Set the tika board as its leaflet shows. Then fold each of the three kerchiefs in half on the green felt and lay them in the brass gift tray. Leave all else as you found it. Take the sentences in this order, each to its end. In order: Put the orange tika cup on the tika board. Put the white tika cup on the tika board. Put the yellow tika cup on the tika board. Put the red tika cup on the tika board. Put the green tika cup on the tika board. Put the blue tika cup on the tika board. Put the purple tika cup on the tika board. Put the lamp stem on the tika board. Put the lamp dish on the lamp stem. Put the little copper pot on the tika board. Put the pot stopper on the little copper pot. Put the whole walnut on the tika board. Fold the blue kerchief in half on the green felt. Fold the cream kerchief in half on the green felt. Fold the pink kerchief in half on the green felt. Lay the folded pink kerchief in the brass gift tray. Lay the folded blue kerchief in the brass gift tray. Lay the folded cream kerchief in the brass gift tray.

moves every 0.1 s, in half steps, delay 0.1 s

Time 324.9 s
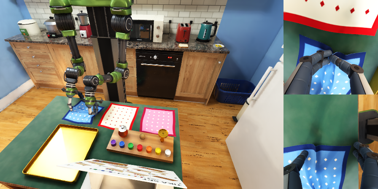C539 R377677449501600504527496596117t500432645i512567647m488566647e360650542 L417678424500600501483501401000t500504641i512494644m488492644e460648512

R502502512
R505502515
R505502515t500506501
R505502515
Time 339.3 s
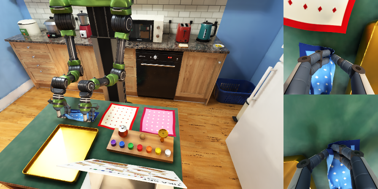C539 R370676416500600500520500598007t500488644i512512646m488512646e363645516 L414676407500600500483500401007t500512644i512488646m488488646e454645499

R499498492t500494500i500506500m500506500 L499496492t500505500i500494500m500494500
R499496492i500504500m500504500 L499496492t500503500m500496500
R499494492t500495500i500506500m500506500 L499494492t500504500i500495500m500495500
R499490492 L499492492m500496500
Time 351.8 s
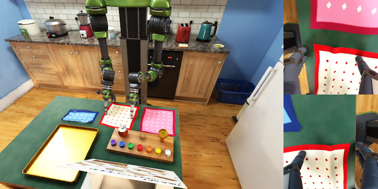C539 R442677440501600503523497597126t500426645i512570647m488570647e425650535 L488677430500600503479503402126t500574645i512430647m488430647e534650516

R502502514t500506502 L504502511t500495501
R502502512 L504502511
R504502510t500506502 L504502510t500495502
R501502508 L501500508
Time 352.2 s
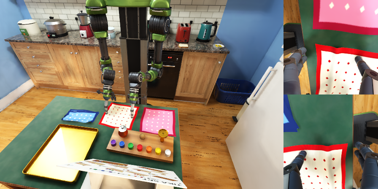C539 R443677442501600503523497597126t500427645i512570647m488570647e424650536 L488677432500600503479503402125t500572645i512430647m488430647e535650517

hold
R501502506t500505501 Lt500495502
L501502504
hold
Lt500495501
hold
R501498504500500500500 L500496502
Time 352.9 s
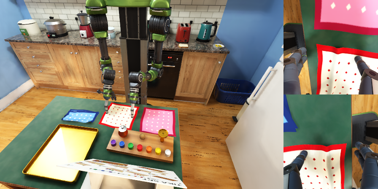C539 R443677443501600503523497597123t500430645i512570647m488570647e424650536 L488677433500600503479503402124t500571645i512430647m488430647e535650517

R498492502i500498500m500498500 L500492500t500495501i500502500m500502500
R498490498t500505502i500498501m500497501 L497490494500500500500i500503501m500503501
R499488494498502500500t500508502i500494502m500494502 L496488490t500491502i500507502m500507502
R498490488t500499500i500499500m500499500 L496490487498502500500t500499500i500502500m500502500
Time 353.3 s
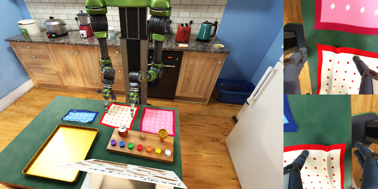C539 R443676443501600503523497597117t500434647i512568647m488568647e424650536 L488677432500600503478503402117t500566646i512432647m488432647e535650517

R499494484t500506501i500494501m500495501 L497492482t500498500i500502500m500502500
R497496482498504500500t500499498i500501498m500500498 L497496480498502500500t500489501i500508501m500508501
R499498480t500501499i500498499m500498499 L496498478498502500500t500498499i500502499m500502499
R497498480498504500500t500500498i500498499m500498499 L496498478498502500500t500499499i500502499m500502499
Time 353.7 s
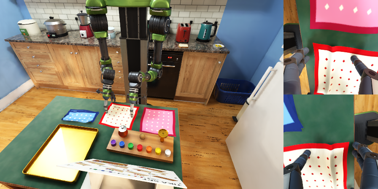C539 R442676440501600502524498597110t500437647i512564647m488564647e425650534 L487676429500600502478502403103t500559647i512438648m488439648e533650515

R499498480498504500500t500503499i500496499m500496499 L496498478498502500500t500501498i500500498m500500498
R497500482500504500500t500504500i500496500m500496500 L496498478498502500500t500498499i500503499m500503499
R497500482500504500500t500505500i500496500m500495500 L497500482t500496500i500504500m500504500
R498502486t500505500i500495500m500495500 L497502484t500496500i500505500m500505500
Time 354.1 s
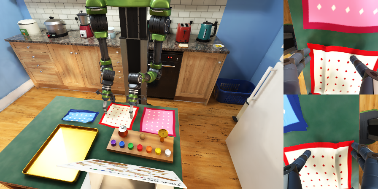C539 R442676437501600501526499596103t500440646i512560647m488560647e426650531 L487675425500600501477501403100t500558646i512441647m488441646e532650512

R498502488t500504500i500495500m500495500 L496502489t500495500i500505500m500505500
R499504492t500505500i500495500m500495500 L496504490i500505500m500505500
R497504494t500503500i500498500m500497500 L499504494t500496500
R500504498t500510501i500493501m500493501 L499506496t500490501i500508501m500508501
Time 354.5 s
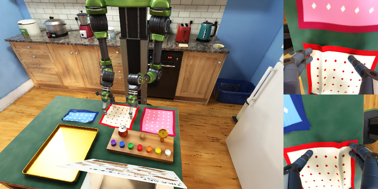C539 R442676434501600501527498596092t500445646i512555647m488554647e426650529 L486676423500600501476501403090t500553646i512446647m488446647e531650510

R500506498t500501500i500498500m500498500 L500506500t500501500i500502500m500501500
R500506500t500504500i500496500m500496500 L500506502t500502500
R500506500t500499499m500499499 L500506502t500503499i500500499m500500499
Rt500503500m500498500 L500504500i500501500m500501500
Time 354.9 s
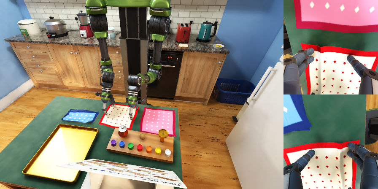C539 R442677434501600501527499596083t500450646i512551647m488550647e426650529 L486677423500600501476501403086t500552646i512449647m488449647e531650510

R500502498t500501500i500498500 L500502498t500497500i500503500m500503500
R497500496t500504500i500497500m500497500 L499500496t500495500i500504500m500504500
Rt500508500i500494500m500494500 L499500494t500489500i500509500m500508500
R497500496t500514499i500489500m500489500 L499500494t500482499i500515500m500514500
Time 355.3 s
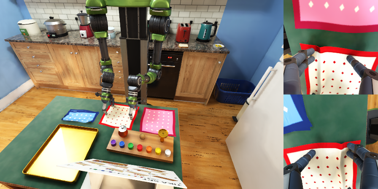C539 R441677434501600501527499596080t500452646i512550647m488548647e426650529 L486677422500600501476501403082t500550645i512451646m488451647e530650510

R499500496t500519498i500485499m500485499 L499500496t500478498i500518499m500517499
R499500496i500487499m500487499 L497500496i500515499m500514499
R499500494i500490499 L497500494i500511499m500510499
R499500494t500499500i500497500m500498500 L497500494500502500500t500501500i500503500m500501500
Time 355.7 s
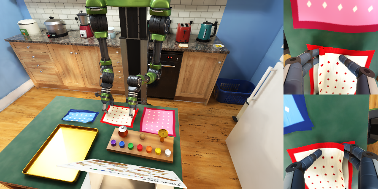C539 R441678433501600501527498596047t500470644i512536646m488533646e426650528 L486678421500600501476501403042t500528644i512467646m488469646e530649509

R499500496t500494501i500501500m500502500 L499500494t500506501i500499500m500497500
R499500496t500488502i500506501m500508501 L499500496t500514502i500492501m500490501
R497500496t500493502i500503501m500504501 L499500494500500500500t500508502i500496501m500495501
R497500494t500493501i500503501m500504501 L499500494t500510502i500494501m500495501
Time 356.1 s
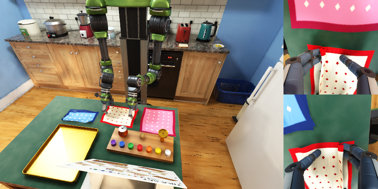C539 R441677432501600501527499596054t500465645i512537646m488536646e427650527 L486677420500600501476502403051t500533645i512465646m488465646e530649508

R497500494t500497500i500499500m500499500 L499500494t500506501i500498500m500501500
R499502494 L499502494i500499500m500501500
R499502494t500502500i500496500m500496500 L499502494t500501500i500503500m500503500
R499500494t500507499i500495499m500495499 Lt500495500
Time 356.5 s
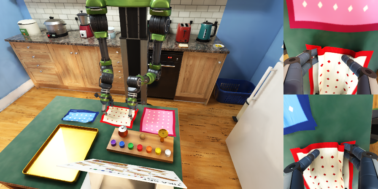C539 R441677431501600501527499596058t500463645i512538647m488537647e427649527 L485677419500600501476501403056t500536646i512462647m488464647e529649507

R497500494t500514498i500489499m500490499 L499502496t500490498i500507499m500506499
Rt500518496i500485498m500486498 Lt500488498i500509499m500508499
Rt500512498i500489499m500490499 Lt500491498i500508499
R500500500i500492499m500493499 Lt500507501i500501500m500497500
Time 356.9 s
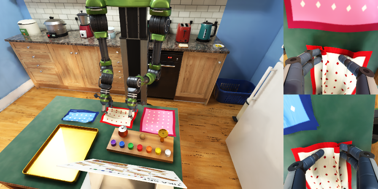C539 R440678430501600501527498596032t500477643i512527645m488526645e427649526 L485678419500600502476502403040t500526644i512467646m488470646e529649506

Rt500489503i500505501m500506501 Li500498501m500495501
Rt500485503i500510501m500512501 Li500497501
Rm500514501 Lt500506501i500497501
Rt500490501i500507501m500507501 Li500497500
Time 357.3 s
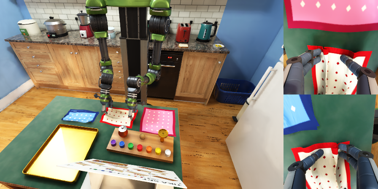C539 R440678430501600501527499596038t500473644i512528646m488529646e427649526 L485677418500600502476502403048t500533645i512468647m488467647e529649506

R500500502t500492501i500503501m500501501 L500500502i500497500m500499500
Rt500493501 Lt500503501i500497500
Rt500494501
L500500500t500503500i500499500
Rm500499500 L500500500i500501500
